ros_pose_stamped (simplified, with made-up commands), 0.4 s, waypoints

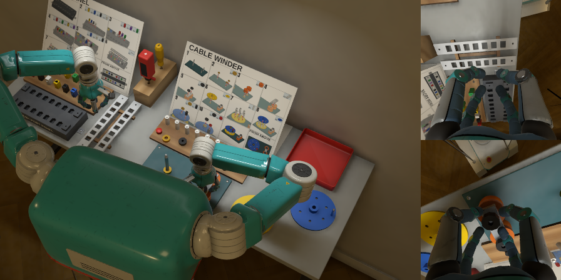R 305 -106 79, 0 0 -100, 97 25 0, 38, tips 0 -26 123, 26 0 123, 0 26 123, -25 0 123. L 409 326 185, -1 0 -100, -84 -54 1, 28, tips 0 21 123, 21 0 123, 0 -21 123, -21 0 123. Base. Camera -544 -460 1675, 53 21 -82, 37 -93 1
right_pose: {position: {x: 0.3046, y: -0.1063, z: 0.0792}, orientation: {x: 0.614, y: 0.789, z: -0.002, w: 0.000}}
right_gripper: {position: 0.0379}
right_thumb: {thumb_x: 0.0000, thumb_y: -0.0257, thumb_z: 0.1232}
right_index: {index_x: 0.0256, index_y: 0.0000, index_z: 0.1227}
right_middle: {middle_x: 0.0000, middle_y: 0.0256, middle_z: 0.1227}
right_ring: {ring_x: -0.0255, ring_y: 0.0000, ring_z: 0.1228}
left_pose: {position: {x: 0.4095, y: 0.3257, z: 0.1848}, orientation: {x: 0.877, y: -0.480, z: -0.004, w: 0.002}}
left_gripper: {position: 0.0282}
left_thumb: {thumb_x: 0.0000, thumb_y: 0.0209, thumb_z: 0.1231}
left_index: {index_x: 0.0207, index_y: 0.0000, index_z: 0.1229}
left_middle: {middle_x: 0.0000, middle_y: -0.0207, middle_z: 0.1229}
left_ring: {ring_x: -0.0207, ring_y: 0.0000, ring_z: 0.1229}
base: {forward: 0.0000, left: 0.0000, turn_left: 0.000}

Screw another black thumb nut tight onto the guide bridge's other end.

right_pose: {position: {x: 0.3044, y: -0.1070, z: 0.0785}, orientation: {x: 0.188, y: 0.982, z: -0.003, w: -0.004}}
right_gripper: {position: 0.0373}
right_thumb: {thumb_x: 0.0000, thumb_y: -0.0260, thumb_z: 0.1232}
right_index: {index_x: 0.0248, index_y: 0.0000, index_z: 0.1227}
right_middle: {middle_x: 0.0000, middle_y: 0.0255, middle_z: 0.1227}
right_ring: {ring_x: -0.0249, ring_y: 0.0000, ring_z: 0.1228}
left_pose: {position: {x: 0.4095, y: 0.3256, z: 0.1849}, orientation: {x: 0.878, y: -0.478, z: -0.002, w: 0.001}}
left_gripper: {position: 0.0274}
left_thumb: {thumb_x: 0.0000, thumb_y: 0.0202, thumb_z: 0.1233}
left_index: {index_x: 0.0210, index_y: 0.0000, index_z: 0.1230}
left_middle: {middle_x: 0.0000, middle_y: -0.0210, middle_z: 0.1230}
left_ring: {ring_x: -0.0210, ring_y: 0.0000, ring_z: 0.1230}
